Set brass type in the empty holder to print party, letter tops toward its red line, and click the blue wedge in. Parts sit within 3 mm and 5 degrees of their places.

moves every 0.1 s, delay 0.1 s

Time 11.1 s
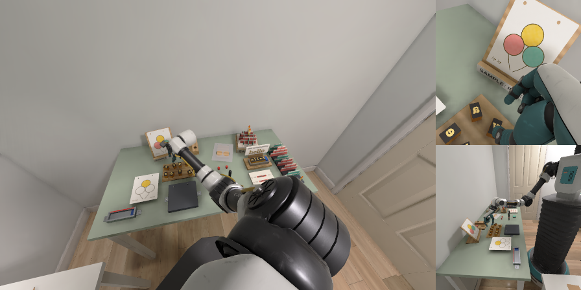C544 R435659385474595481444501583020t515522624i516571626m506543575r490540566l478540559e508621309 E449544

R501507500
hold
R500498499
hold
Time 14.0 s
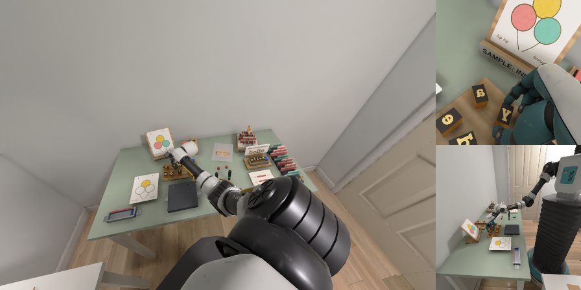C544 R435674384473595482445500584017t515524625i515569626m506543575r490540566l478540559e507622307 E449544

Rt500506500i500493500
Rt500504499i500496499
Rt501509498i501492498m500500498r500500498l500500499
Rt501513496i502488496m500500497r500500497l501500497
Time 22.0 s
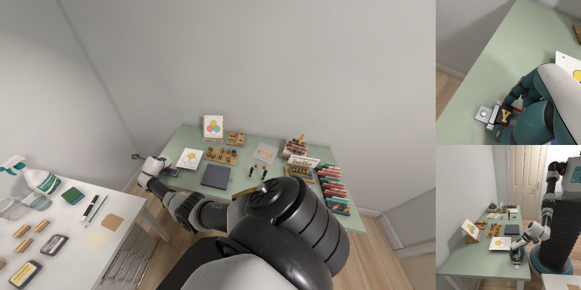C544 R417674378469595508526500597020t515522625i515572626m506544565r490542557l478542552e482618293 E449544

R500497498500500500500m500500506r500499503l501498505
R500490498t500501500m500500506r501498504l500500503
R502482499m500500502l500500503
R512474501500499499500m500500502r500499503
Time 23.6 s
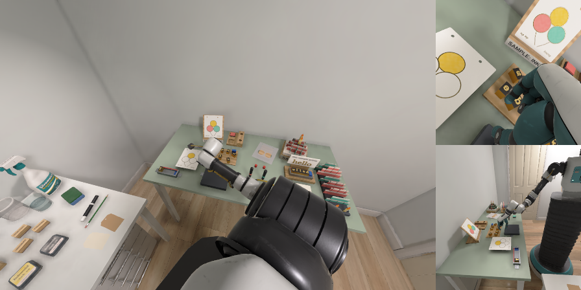C544 R494663392492600499494500600021t515522625i515572626m507543574r490540566l479539560e553619307 E449544

R566497511501492493500
R552497509501494495500
R534497506500496496500
R516498503500498498500
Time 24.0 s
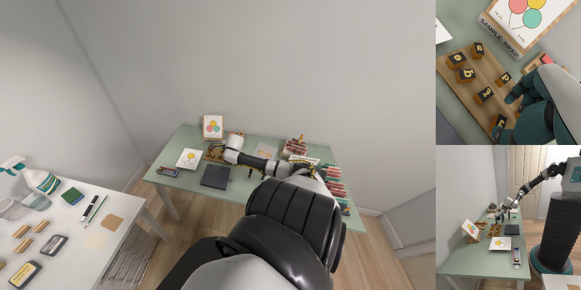C544 R514663395499600500485500599021t515522625i515572626m507543574r490540566l479539560e572601312 E449544

R505498501
hold
hold
hold
hold
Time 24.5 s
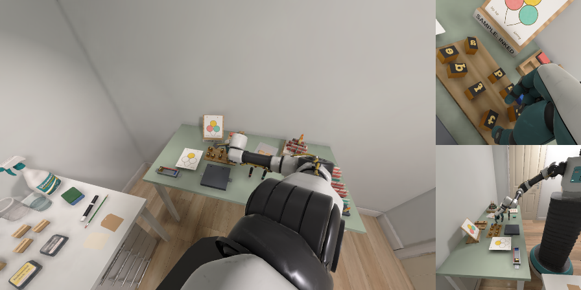C544 R517663396500600500484500599021t515522625i515572626m507543574r490540566l479539560e576595314 E449544

hold
R499499500
hold
hold
hold
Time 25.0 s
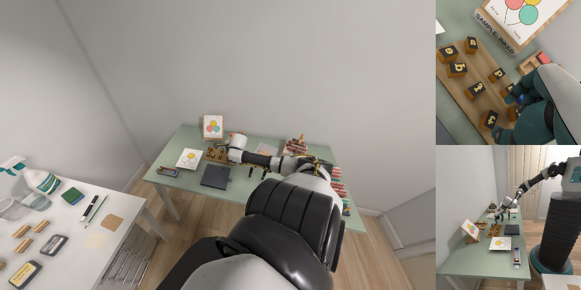C544 R517663396500600500484500599021t515522625i515572626m507543574r490540566l479539560e575596314 E449544

R500503500500499500500
R500509500
R500518500501499500500
R499524499
R499522499
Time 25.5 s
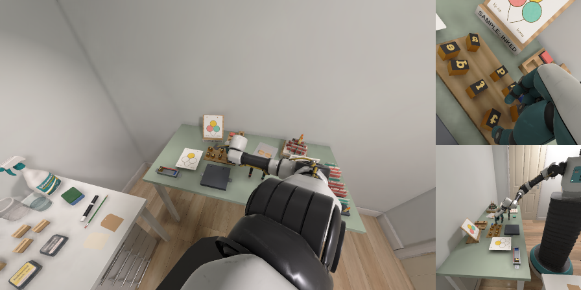C544 R517667396500600500483500599021t515522625i515572626m507543574r490540566l479539560e573600312 E449544

R499515499
hold
R499501499
hold
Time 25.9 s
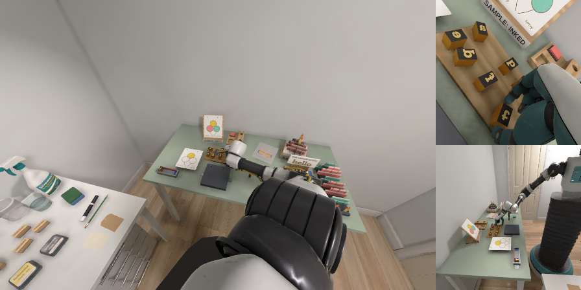C544 R517674396500600500483500599021t515522625i515572626m507543574r490540566l479539560e569608308 E449544

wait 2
Rt500505500i500493500
hold
Rt500505500i500493500
Rt499505500i500493500
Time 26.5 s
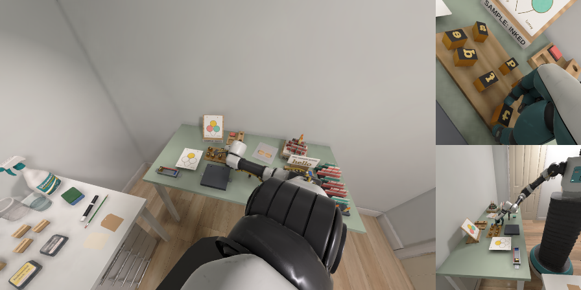C544 R517674396500600500483500599015t516525625i515567626m507543574r490540566l479539560e569608308 E449544

Rt500504499i501494498
Rt500508498i501490497m500500498r500500498l500501498
R500499499t501513496i502487495m500500497r500500497l501500497
Rt501514496l501500497
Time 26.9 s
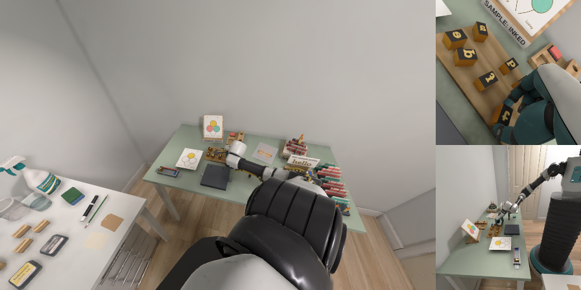C544 R517674396500600500483500599013t515526625i515564625m507543574r490540565l479539559e569608308 E449544

R499494499t501515496i502487496m500500497r500500497l501500497
R499486499m500500497r500500497
R497474500500497500500t501514497m500500497l500500498
R494461501500492500500m500500497r500500497l500500498
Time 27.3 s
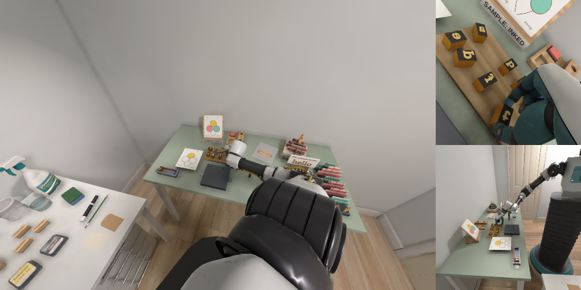C544 R517671396500600501483499599012t515526624i515564625m507544570r491540561l479539555e572603310 E449544

R488459502500484500500
R482469501499474500500m500500497r500501497l500501498
R480483500499469500500
R481491499500467500500m500500497l500501498
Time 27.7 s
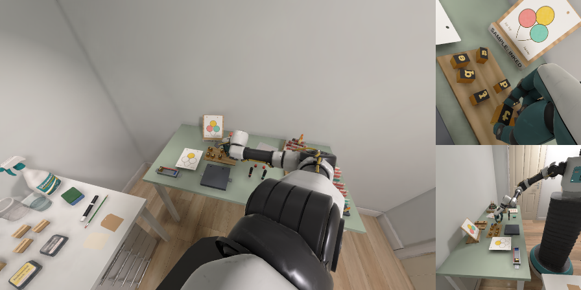C544 R513659397500600500463500593012t515526624i515564625m507544567r491540559l479540553e577589318 E449544

R483496498500468500500m500500497r499501499
R486498497500469500500
R488498495500470500500
R489498493500469500500m500501499r500501499l500501499
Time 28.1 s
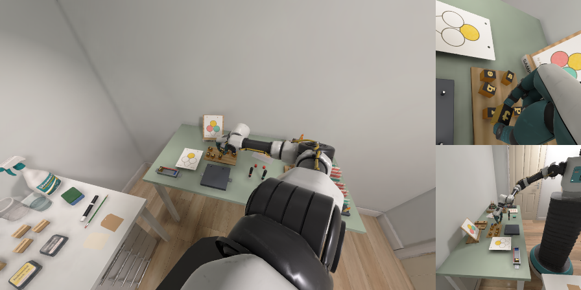C544 R506658396500600500426500568013t515526624i515564625m507544563r490541557l479541552e575586321 E449544

R490498491500466500500
R491498489500465500500
R493498486500463500500
R496498484500461500500
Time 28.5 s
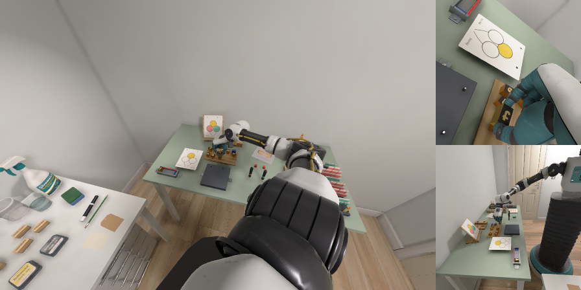C544 R503658393501600500404501528013t515527624i515564625m507545563r490542556l478542551e569589324 E449544

R499498482500460500500
R501498480500461500500
R504498477500462500500
R507498476500462500500
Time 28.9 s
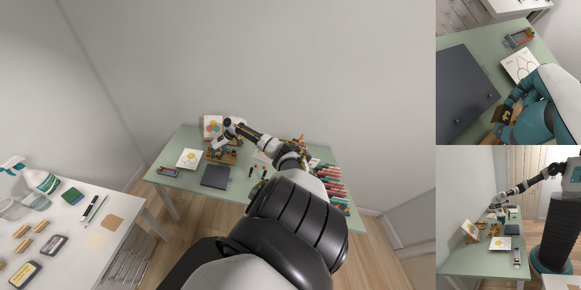C544 R502657386500600500405500469013t515527624i515564625m507545562r490542556l478542551e559595327 E449544

R510498475500463500500
R511498476500468499500
R510498482500477499500
R507498488499485499500
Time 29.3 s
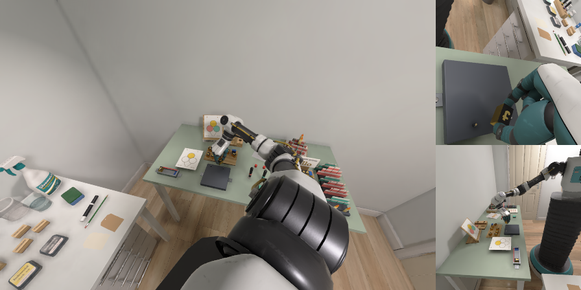C544 R506657376500600500430500428013t515527624i515564625m507545562r490542556l478542551e557597327 E449544

hold
R500499497
hold
hold
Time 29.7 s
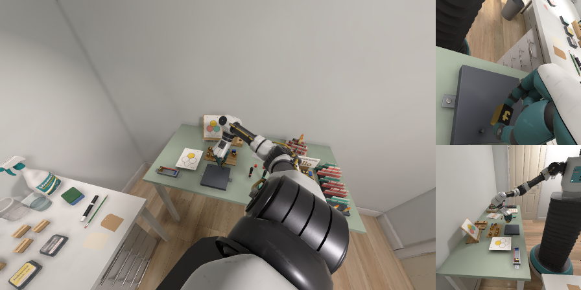C544 R507657375500600499437499422013t515527624i515564625m507545562r490542556l478542551e556598327 E449544

hold
B503500506
B508500519
B515500535
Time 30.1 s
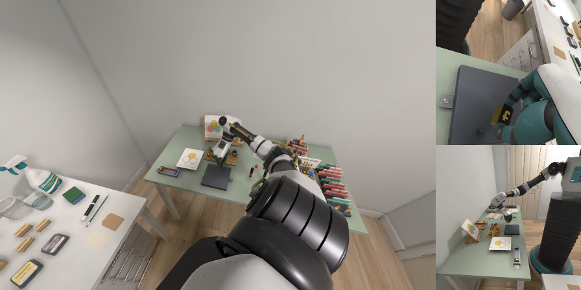C544 R506657375500600500437499422013t515527624i515564625m507545562r490542556l478542551e556598327 E449544

R497499501 B521500549
B526500559
B529501566
B530501569
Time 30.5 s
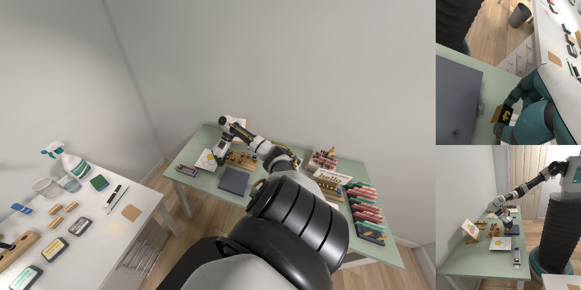C544 R506658375500600499437499422013t515527624i515564625m507545562r490542556l478542551e558598324 E449544

B529501567
B526501563
R501497498501500500500 B522500554
B518500542
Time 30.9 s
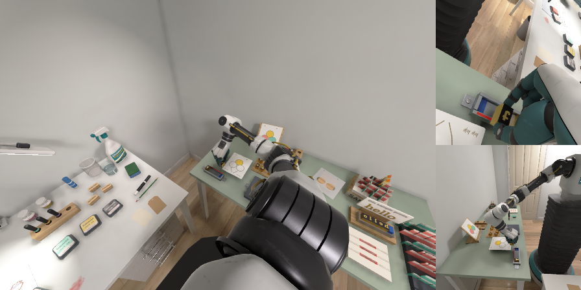C544 R507658374500600499437500422013t515527624i515564625m507545562r490542556l478542551e559598324 E449544

B512500526
B505500511
hold
Rt502514496i502487497r500501500
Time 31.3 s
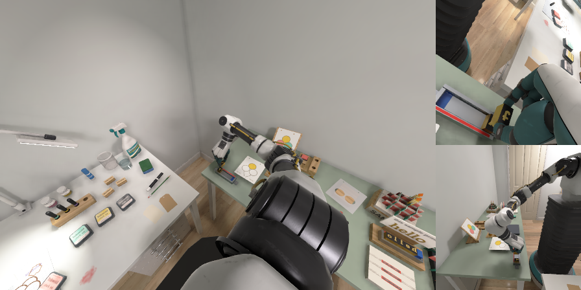C544 R508657374501600500437500422013t515527624i515564625m507545562r490542556l478542551e558597326 E449544

R500498498
hold
hold
hold
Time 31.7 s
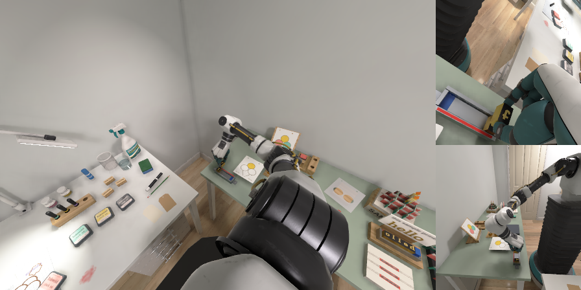C544 R507657375500600500437500422012t516527624i515565626m507545562r490543556l478542551e556598327 E449544

hold
hold
hold
R501503495500499500500
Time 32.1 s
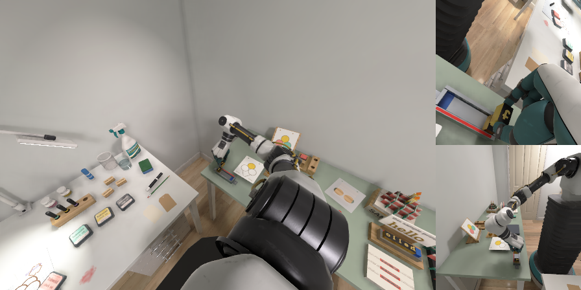C544 R507657375500600500437500422012t516528624i515565626m507545562r490543556l478542551e556598327 E449544

R501510493500498500500
R501521494500498500500
R500528497
R499525498
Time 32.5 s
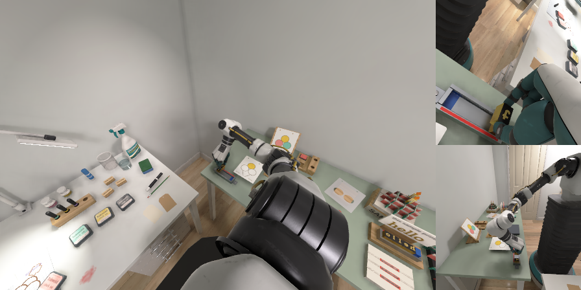C544 R507664373500600500439500421012t516528624i515565626m507545562r490543556l478542551e555600325 E449544

R499516499
R500507499t500513497i502485496
hold
hold
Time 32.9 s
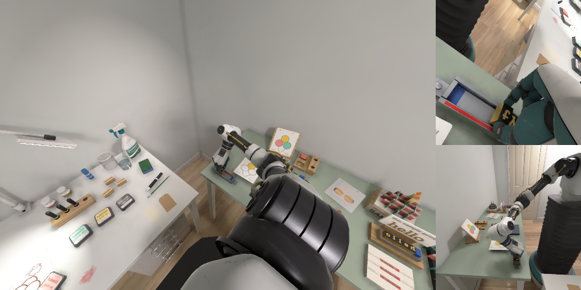C544 R507670373500600500439500421013t516527624i515565626m507545562r490543556l478542551e550605324 E449544

hold
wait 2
R499500499
R498502500500501501500
R498503500
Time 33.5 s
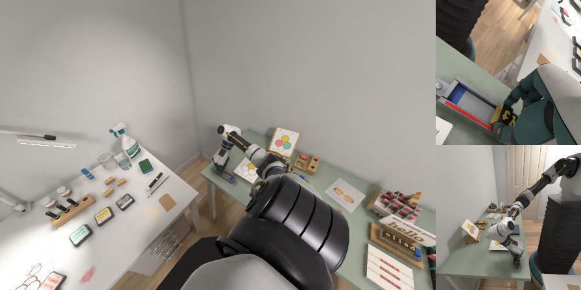C544 R507671373500600500439500421013t515527624i515565626m507545562r490543556l478542551e550605324 E449544

R498503500
R498504499
R499503499
R500501499
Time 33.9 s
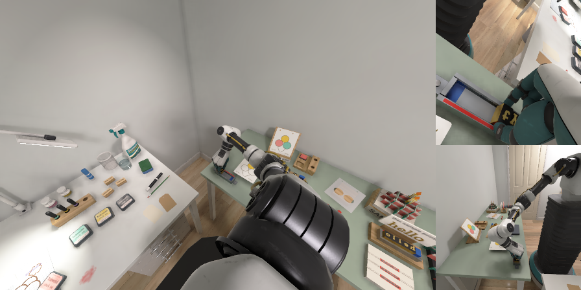C544 R506673373499600500438499422013t515527624i515565626m507545562r490543556l478542551e548606324 E449544

hold
hold
R500500499t500507498i501493498
Rt501500500i500499500
Rt500498500i500502500
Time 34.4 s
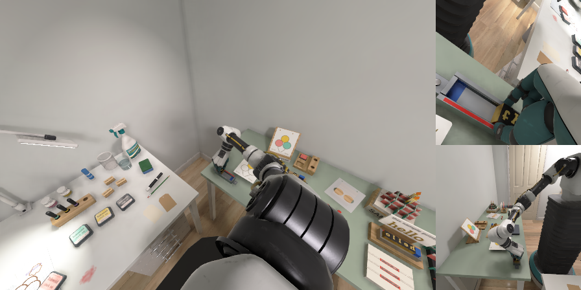C544 R507673374499600500438499422014t515526624i515565626m507545562r490543556l478542551e547606324 E449544

Rt500496500i500504500
Rt500494500i500509500m500500502r500499502l500499501
Rt500495500i500509500m500499506r500500504l501498505
Rt500499500i500508500r500499504l500499504
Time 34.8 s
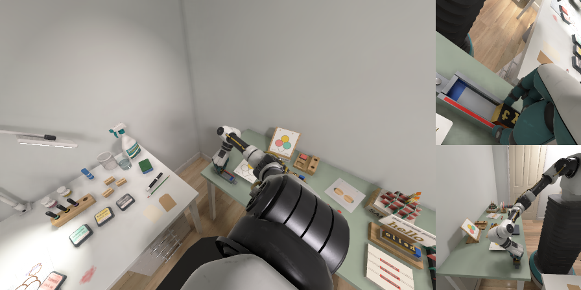C544 R507674374499600500438499422023t515521625i515572626m507544565r490542558l478541552e547606324 E449544

Ri500500499m499500506r500497504l501498504
R499494498t500502500i500497500m499500506r500497504l500499504
R499486498i500497500r500499505l501499504
R501477501501504499500
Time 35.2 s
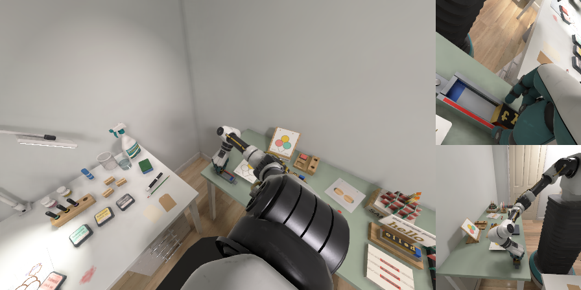C544 R506673373499600500438499422021t516522624i515573625m506544572r490540563l479539557e548606324 E449544

R503470506501509499500m500500502r500500502
R505473512500517500500r500500501l500500501
R507483518500527500500
R509492523500534500500
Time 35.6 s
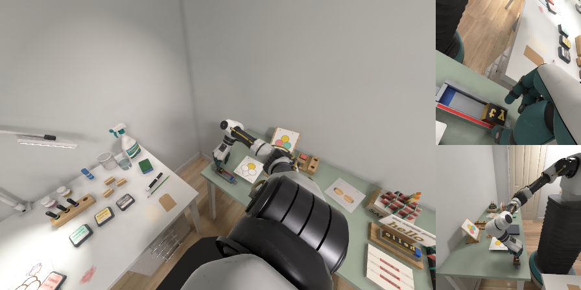C544 R508663377500600500426500433021t515522625i515572626m506543574r490540566l479539559e555600326 E449544

R510496526500537500500
R510498527501538501500
R510498526501538500500
R509498525501537500500
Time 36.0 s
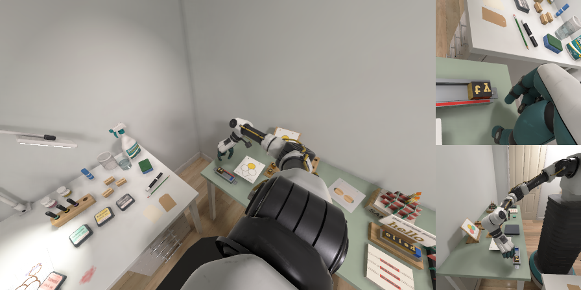C544 R512662389501600500401501485021t515522625i515572626m506543574r490540566l479539560e566590326 E449544

R509498525501536500500
R508498521501530500500
R506498515501521500500
R502499508501513500500
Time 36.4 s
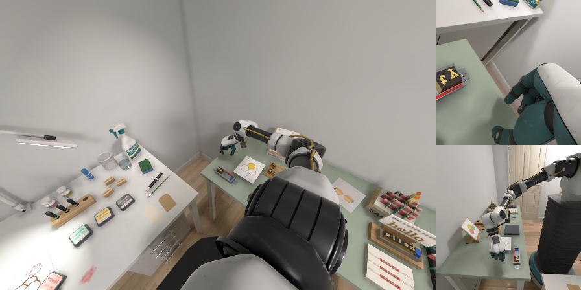C544 R515662398501600500403501524021t515522625i515572626m506543574r490540566l479539560e570587325 E449544

R500499502
R499498499500501500500
hold
hold
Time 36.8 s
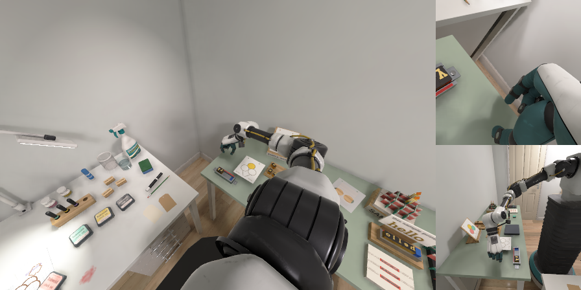C544 R516662399501600501405500531021t515522625i515572626m506543574r490540566l479539560e571586325 E449544

hold
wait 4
B499500497
B496500486
R500498498 B492501472
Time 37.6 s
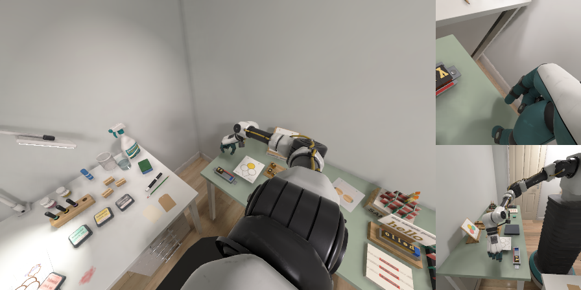C544 R516662399501600500405501531021t515522625i515572626m506543574r490540566l479539560e571586324 E449544

B488502458
R502497496 B485502446
B483502437
B481503430
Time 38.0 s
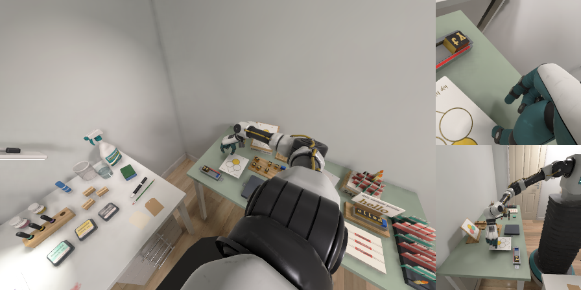C544 R516662399501600501405500531021t515522625i515572626m506543574r490540566l479539560e568586327 E449544

B480504428
B480503429
B481503434
B483503440
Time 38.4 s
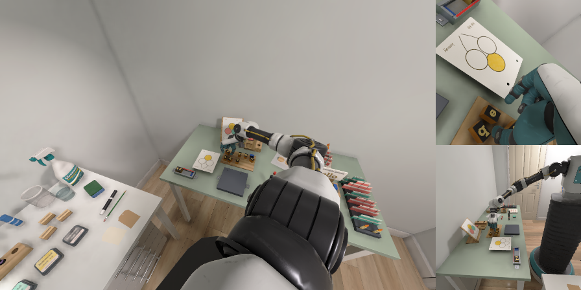C544 R515662399500600501405500531021t515522625i515572626m506543574r490540566l479539560e567586327 E449544

B486502448
B490501462
B493501475
hold
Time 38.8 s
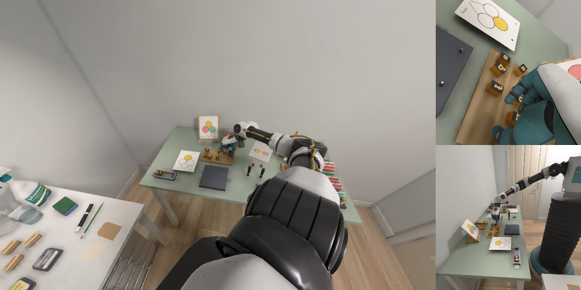C544 R515662399500600501405500531021t515522625i515572626m506543574r490540566l479539560e570587325 E449544

hold
hold
hold
hold
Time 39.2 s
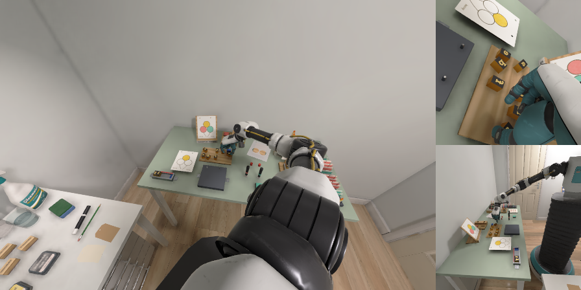C544 R516662399501600501405500531021t515522625i515572626m506543574r490540566l479539560e571586324 E449544

hold
R501497502500505500500
R503497507500511500500
R506498513500520500500
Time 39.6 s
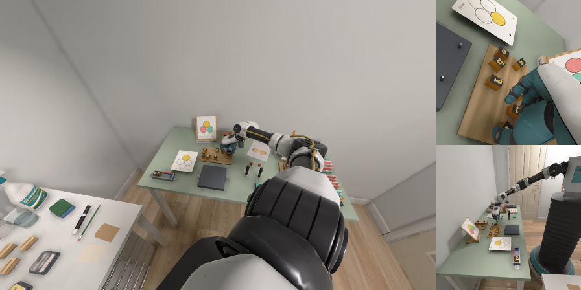C544 R516662400500600500406500535021t515522625i515572626m506543574r490540566l479539560e571586325 E449544

R508498517500526500500
R506498516500524501500
R504498511500517501500
R502498505501509500500
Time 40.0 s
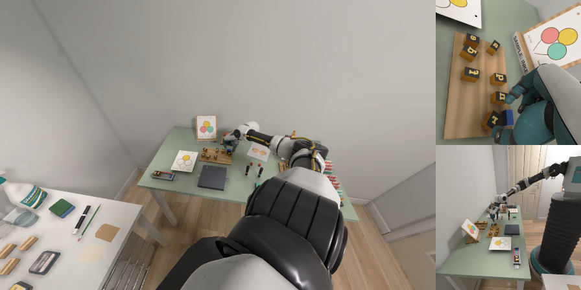C544 R519662406500600500422500562021t515522625i515572626m506543574r490540566l479539560e571587324 E449544

hold
hold
R499498499500500500500
hold
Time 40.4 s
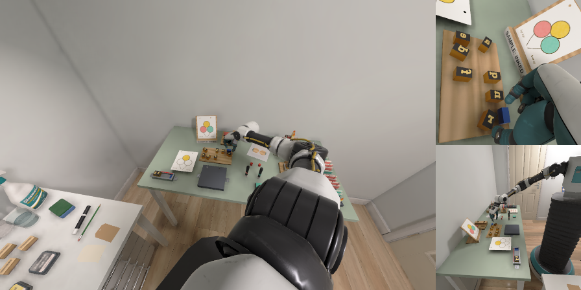C544 R519662408500600500425500566021t515522625i515572626m506543574r490540566l479539560e571588323 E449544

hold
R499503499
R499510499
R499520499
